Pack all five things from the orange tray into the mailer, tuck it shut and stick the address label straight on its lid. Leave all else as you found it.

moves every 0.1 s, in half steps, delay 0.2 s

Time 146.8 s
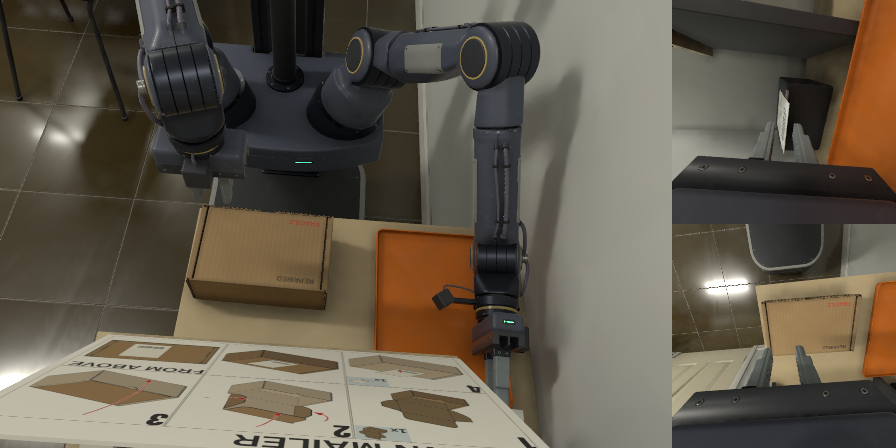C559 R466669357500600500600500495031e443616432 L571703291491514401501599514024e567639403

L499496503500500500476
hold
hold
hold
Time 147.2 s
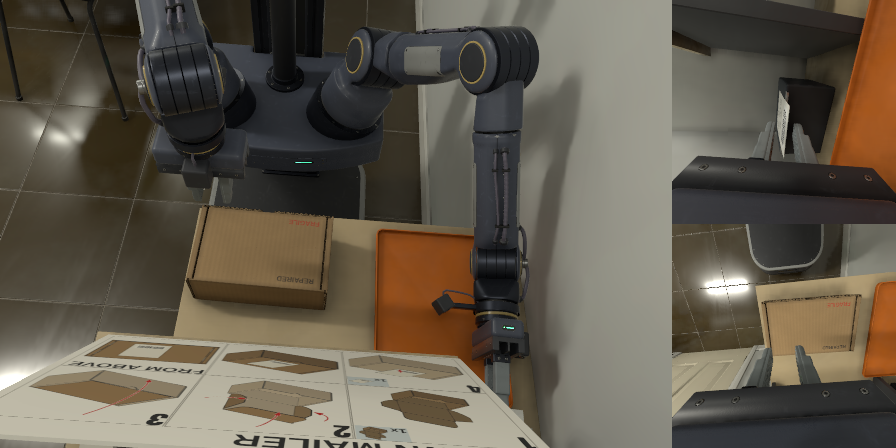C559 R466669357500600500600500495031e443616432 L571703289491514401501599514024e567640402

hold
hold
hold
hold
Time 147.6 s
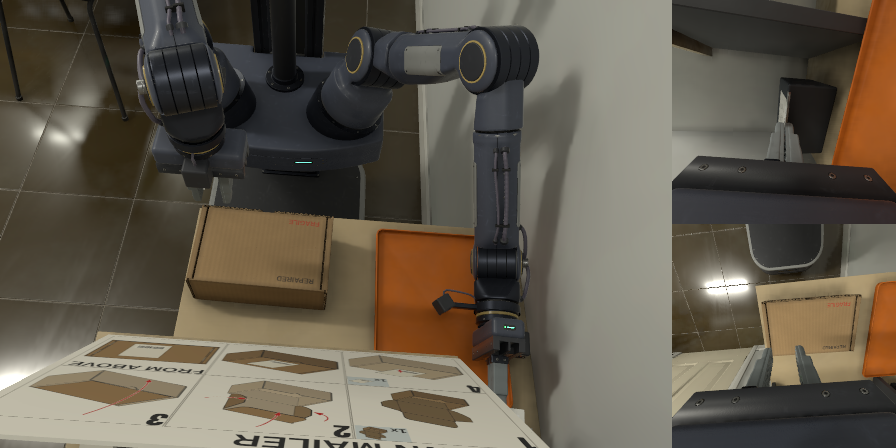C559 R466669357500600500600500495031e443616432 L571703289491514401501599514000e567640402

L498486505
L499470512
R497498504 L501452529
L499448547
L489446568e490448561
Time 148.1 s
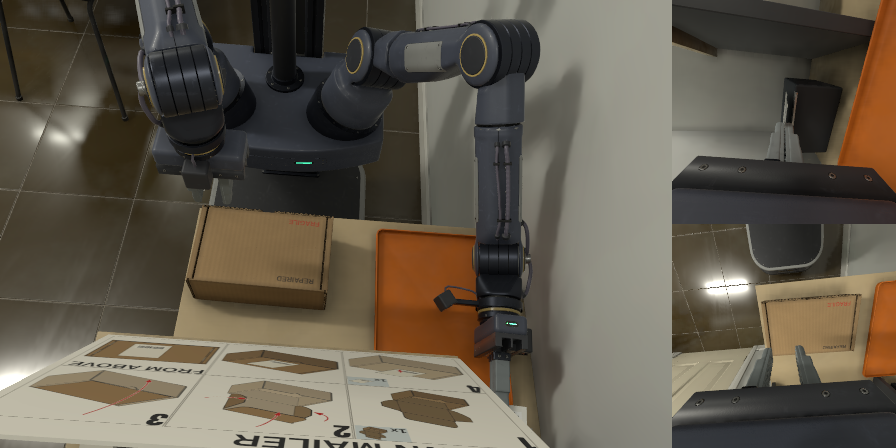C559 R466670357500600501600500495031e443616432 L571699290491514401501599514000e567638404

L477450583
L458460590
L443472591
L432480588
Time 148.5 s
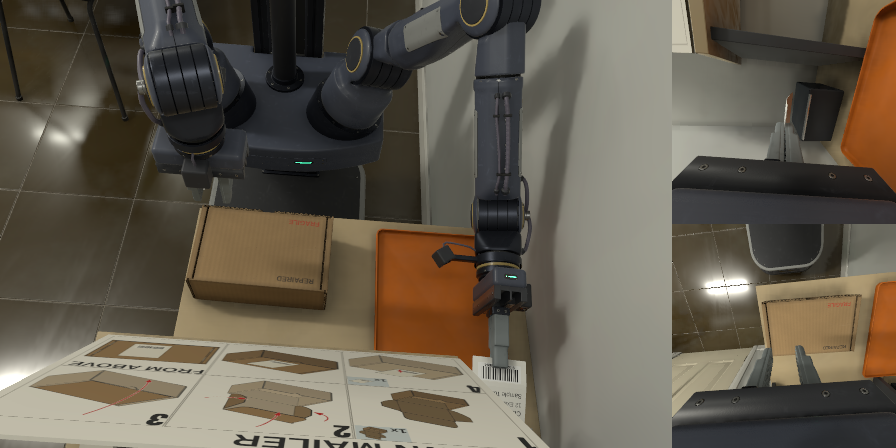C559 R466669357500600501600500495031e443616432 L568688305492514401501599514000e566627417

L430482587
L423484583
L421488578
L417492575
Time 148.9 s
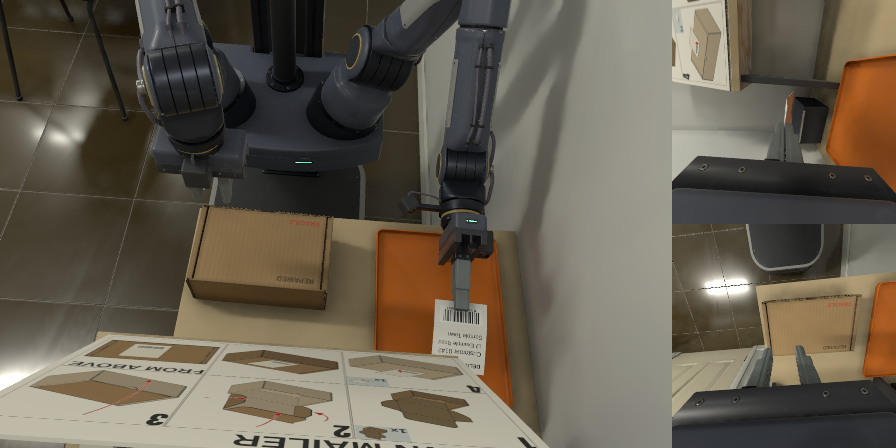C559 R466669357500600501600500495031e443616432 L555684324492514401501599514000e563619433

L412494571
L409496568500498500500
L407498565
L404500564
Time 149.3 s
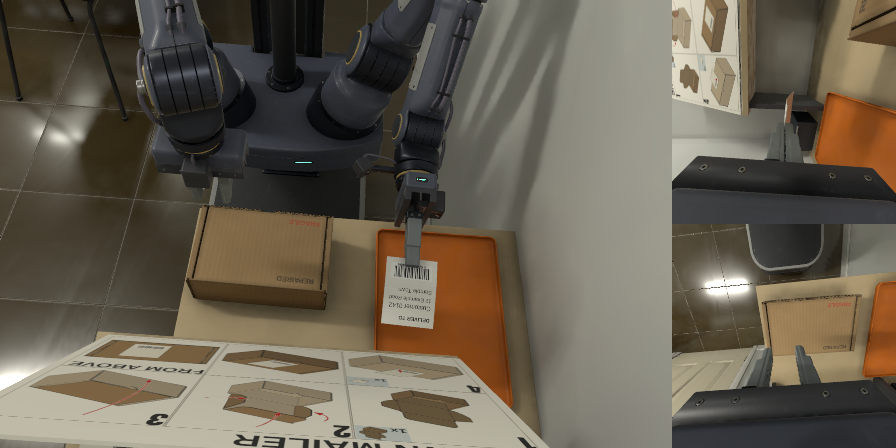C559 R466669357500600501600500495031e443616432 L539683338492514401501599514000e561615444

L407500560
L402504554
L398510547500498500500
L395516535
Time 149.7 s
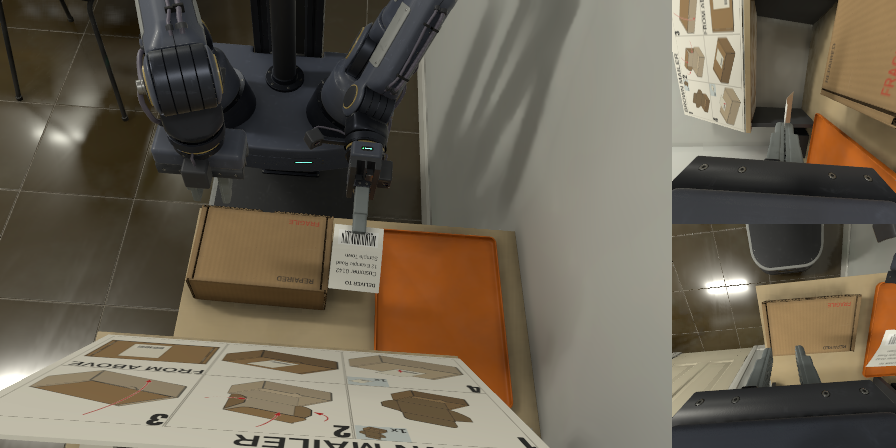C559 R466669357500600501600500495031e443616432 L517683353492514401501599514000e558614445

L393518527
L394520520e400508434
L396522516
L411518514
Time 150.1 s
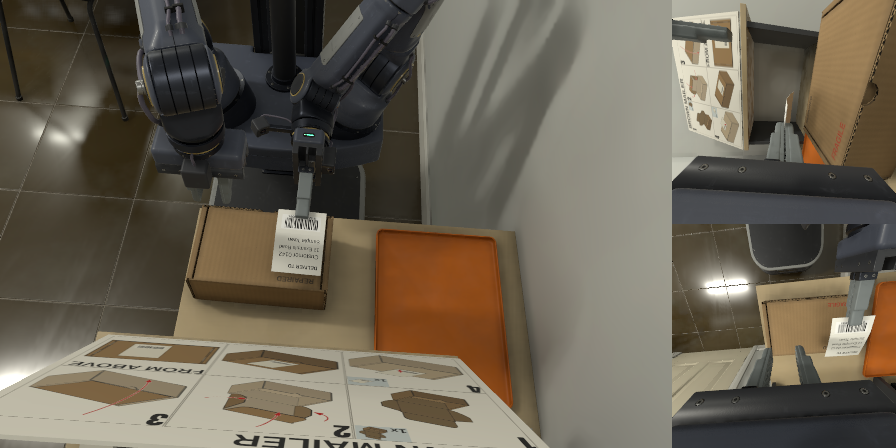C559 R466669357500600500600500495031e443616432 L495687360493514401501599514000e545614432

L434514511
L463506507
hold
hold
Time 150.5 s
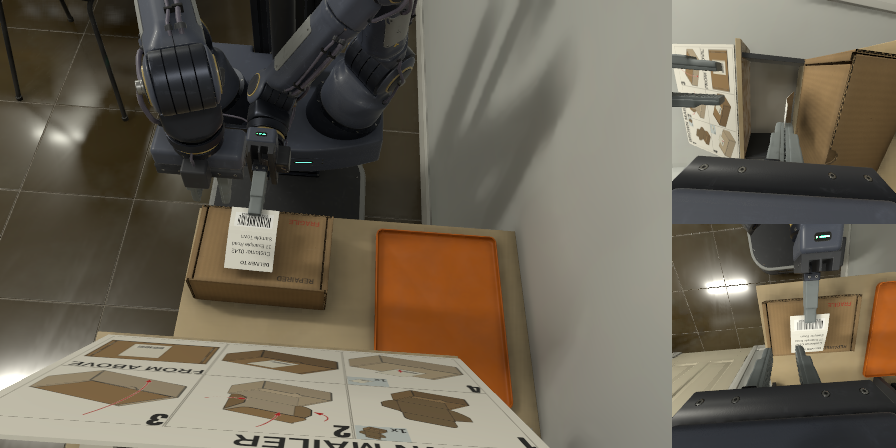C559 R466670357500600500600500495031e443616432 L478691362494514401501599514000e526617423

hold
hold
hold
L501500502
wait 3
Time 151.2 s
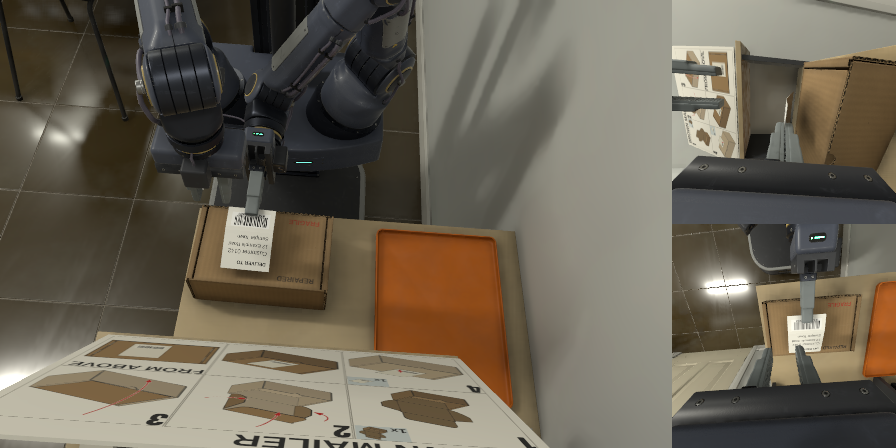C559 R466669357500600500600500495031e443616432 L478691362493514401501599514000e525617423

R508520494 L500510504
R518544482 L499522507498498501500
R527566473498502501500 L499526507
R531580469 L498522505
R535584467e539528462 L500518504
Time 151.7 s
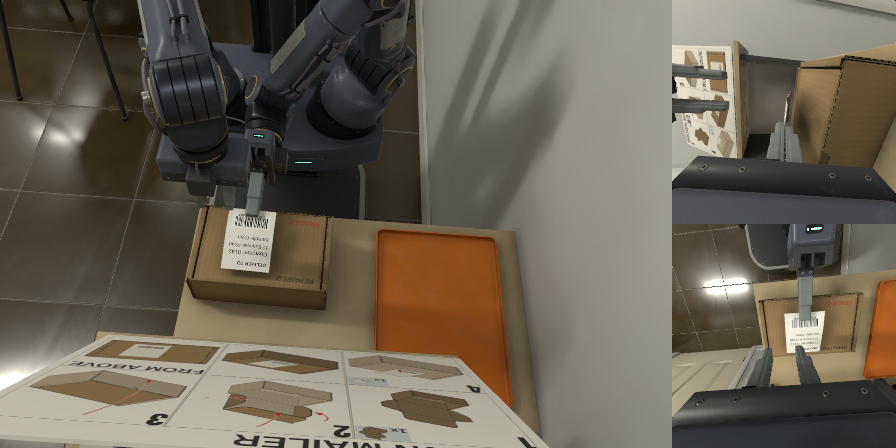C559 R468674355500600500600500495031e444617430 L478693363494514401501599514000e523618421

R531578469500502500500e539530462 L499516503
R522562478 L501510502
R513546487
R508534494
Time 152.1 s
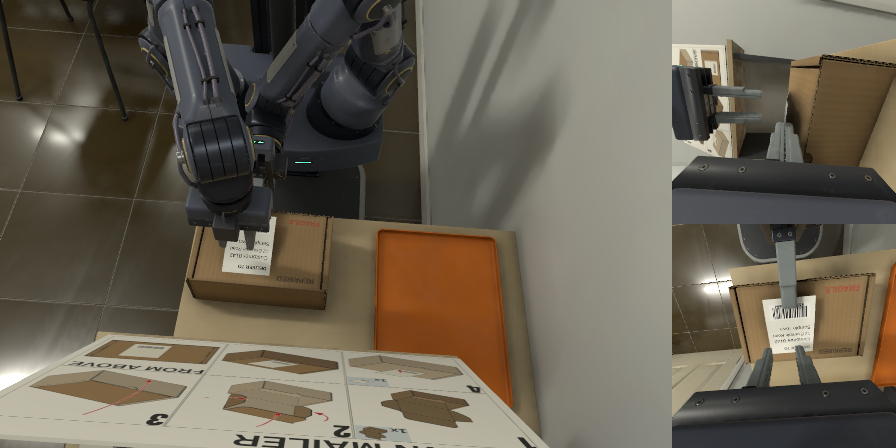C559 R474691348499600500600501493031e452622423 L478698363494514401500599514000e518621418

R504528500 L499498503
R501524502
R499522503
R499514503
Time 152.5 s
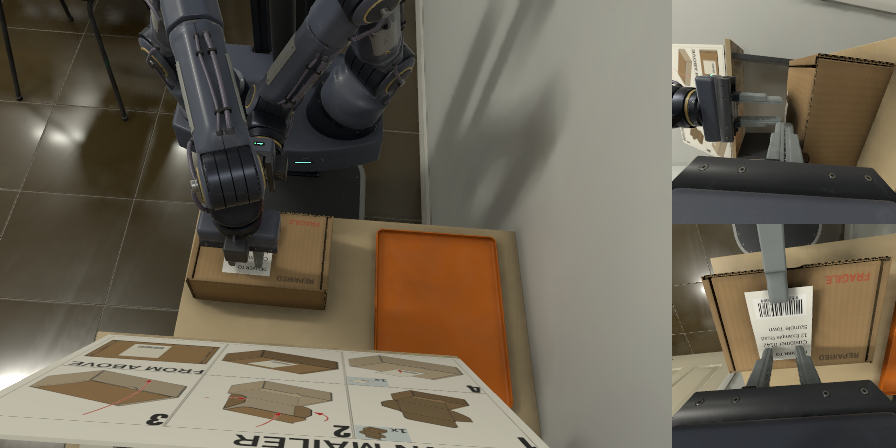C559 R476700346499600500600501493031e454624419 L478698363494514401501599514000e518621418

L499498503500500500514
R499508503500500500500
hold
hold
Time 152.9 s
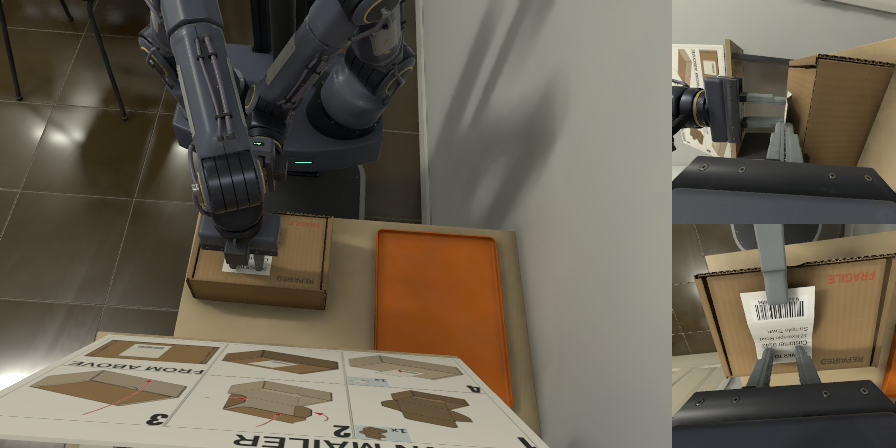C559 R476702346500600500600500493031e454624419 L478698363494514401501599514000e518621418

hold
hold
hold
hold
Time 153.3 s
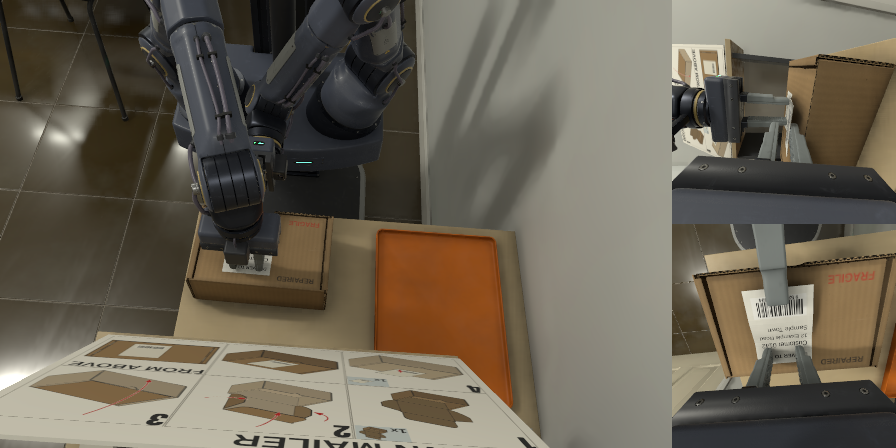C559 R476702346500600499600500493031e454624419 L478698363494514401501599514014e518621418

L502496521
L505494540
L514482554
R499506503 L523470546
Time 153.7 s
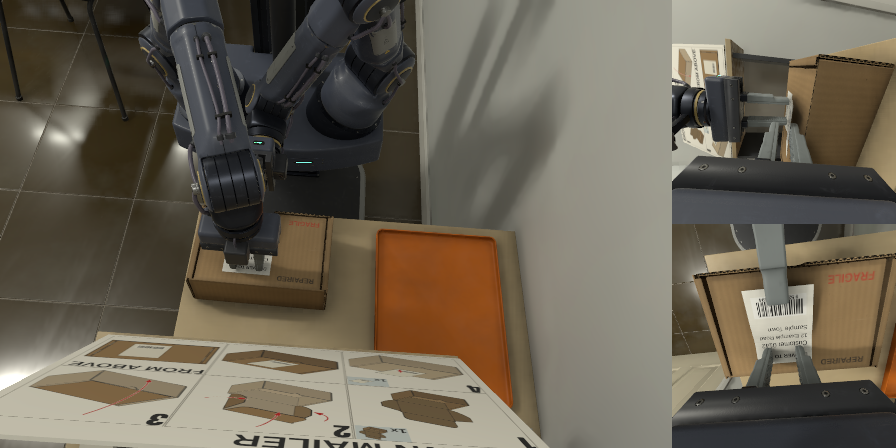C559 R476702346500600500600500493031e454624419 L478698364494514401500599514014e518621418

R500492513 L530464532
R500480527 L531464522
R502482539 L520476512
R504496543
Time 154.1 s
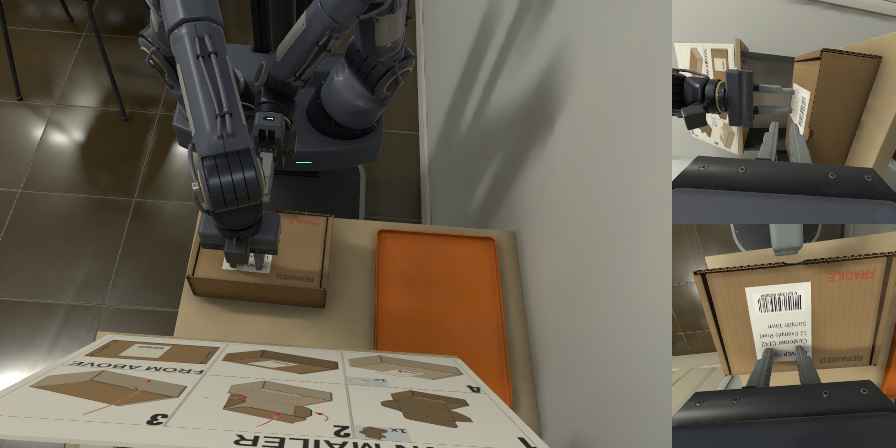C559 R476702347500600500600500493031e454624420 L482693374494514401500599514014e523617425

R501514529
R499522512
R499516503 L501498502
R500506504
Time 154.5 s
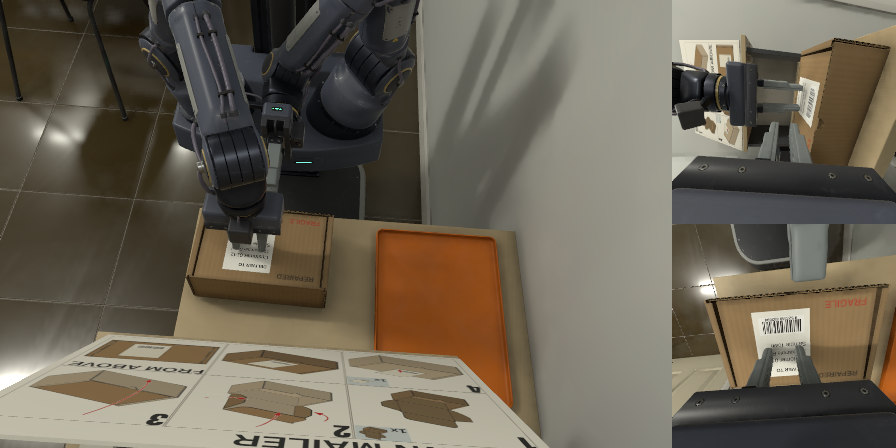C559 R477701354500600500600500493031e452620426 L485690375494514401501599514014e528615429

R500492513
R501480529
R502482539
R502498544
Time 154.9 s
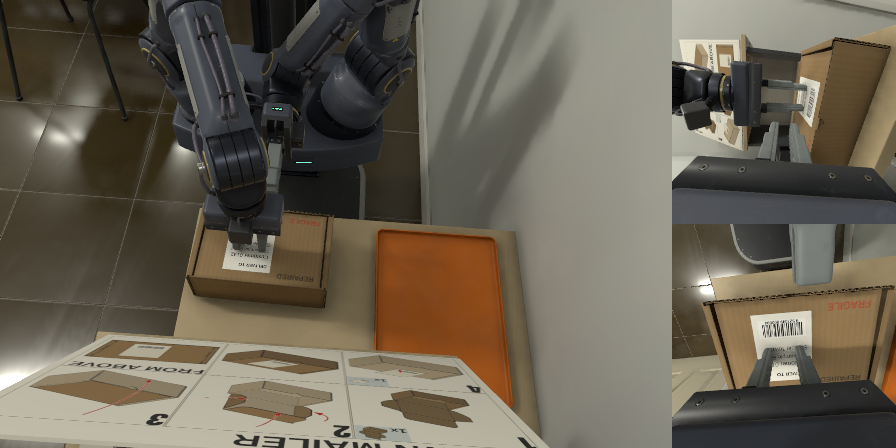C559 R477702355500600500600500493031e452620426 L485690375494514401500599514014e528615429

R503516528
R501522511
R499516503
R499508503
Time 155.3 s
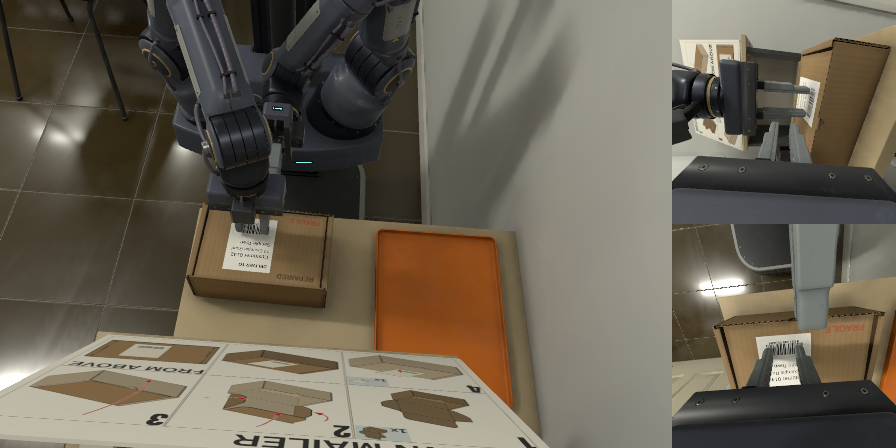C559 R477701362500600500600500493031e450617432 L485690375494514401500599514014e528615429

hold
hold
R499486503
R497460504502500499540
R489432501500500500540e488490517 L499498503
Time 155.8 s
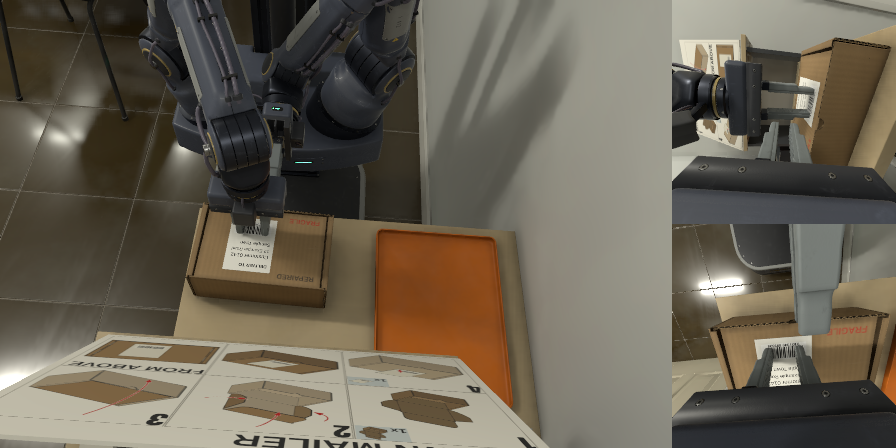C559 R477703363500600499600500493031e450617431 L485690375494514401500599514014e528615429

R480416501500500500540e485490519 L499496503502500499540
R469414500500500500540 L500488500508500498540
R461418497500500500540 L499478498515500499540
R459418498500500500540 L502468499521498498540
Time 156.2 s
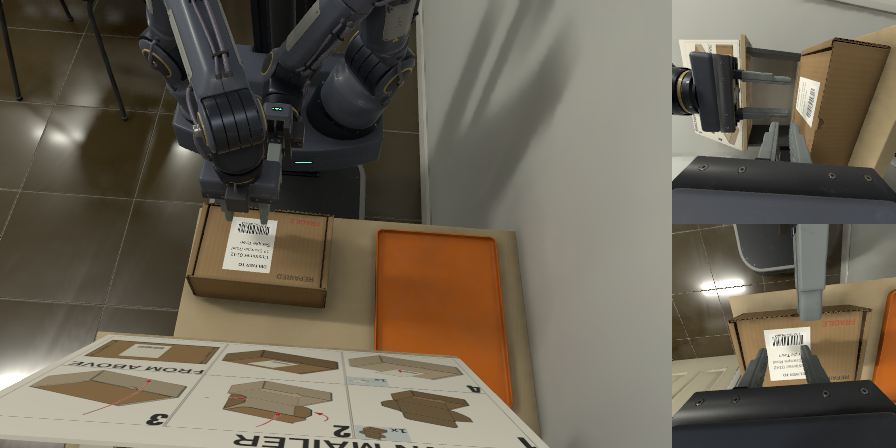C559 R475690363500600500600500493052e448616434 L485690375494514401501599514014e529615429

R461422497500500500530 L502464499528498497540
R466436499 L500466500526500498540
R475452499 L498472501518502500540
R487476502 L498484501509502500533
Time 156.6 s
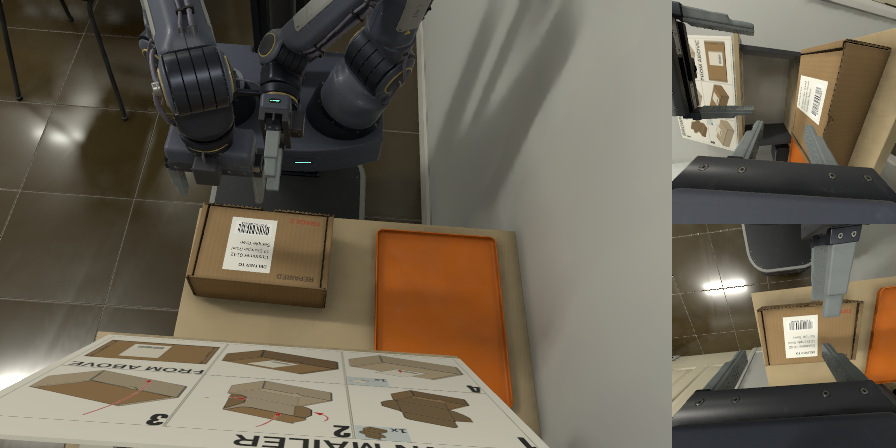C559 R467673362500600499600500493109e442614437 L485684374496529404502596529062e543612439

R496492502
hold
hold
hold
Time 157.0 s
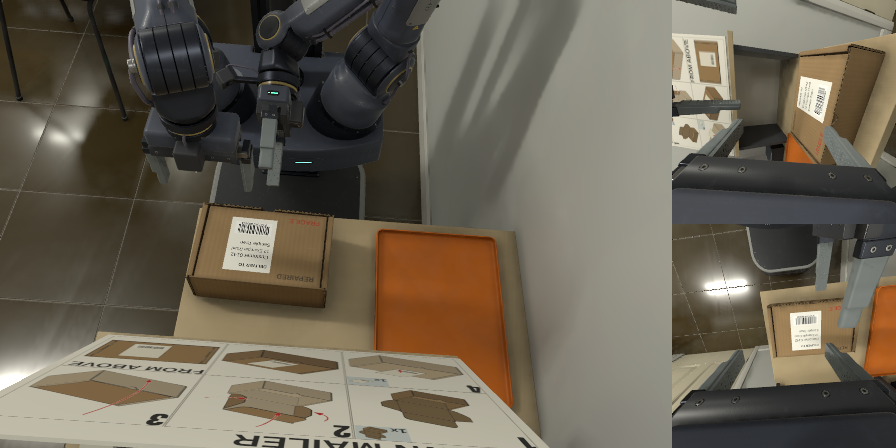C559 R464667362500600500600500493110e440614437 L485680374495537407503593537109e549612443

hold
hold
R500500500
hold
R501498502
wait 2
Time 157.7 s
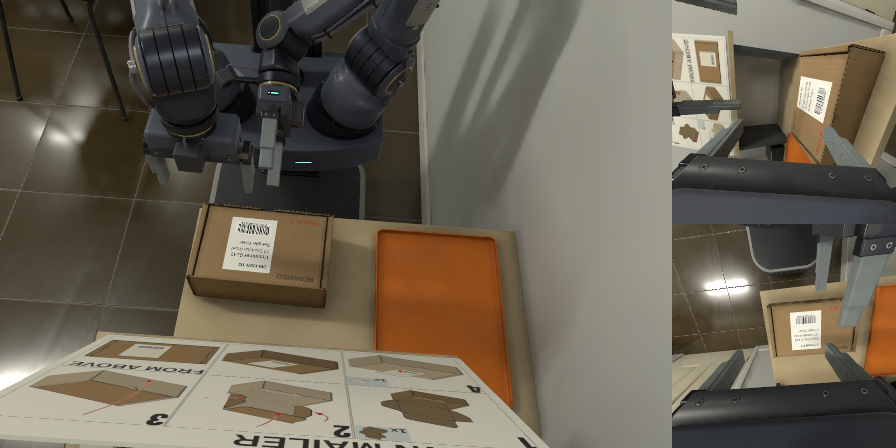C559 R464667361500600500600500493110e440614436 L485680374495537407503593537109e549612443

hold
hold
hold
hold
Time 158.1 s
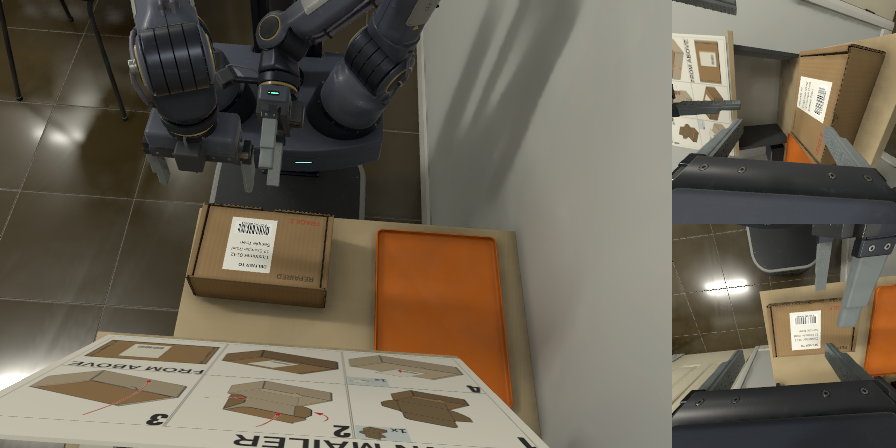C559 R464667362500600500600500493110e440614436 L485680374495537407503593537109e549612443

hold
hold
hold
hold
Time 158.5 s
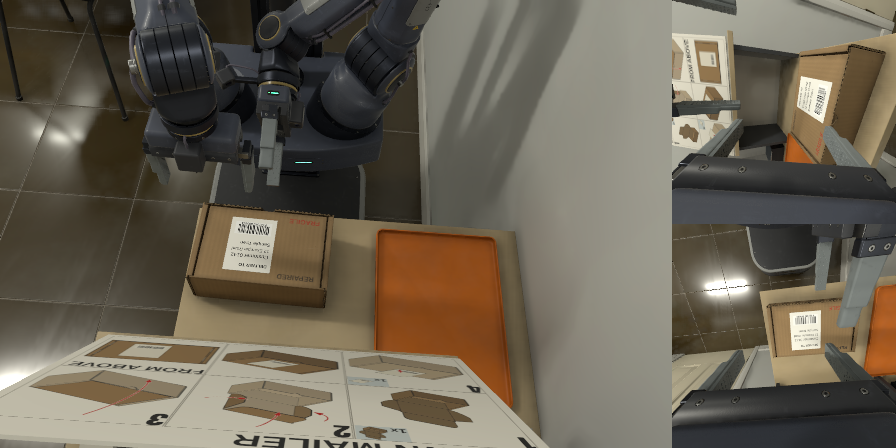C559 R464667362500600500600500493110e440614436 L485680374495537407503593537109e549612443

done
